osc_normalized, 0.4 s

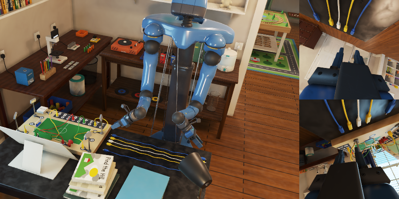R 552 -306 96, 4 -75 -66, 98 -8 16, 35. L 537 264 107, 9 74 -66, -98 -7 -21, 35. Base. Camera 1954 253 1306, -81 -20 -55, -28 96 8

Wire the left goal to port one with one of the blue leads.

[-0.016, 0.133, -0.144, -0.241, 0.208, 0.250, 0.25, 0.062, 0.066, -0.197, 0.247, 0.292, -0.123, 0.26, 0.000, 0.000, 0.000]
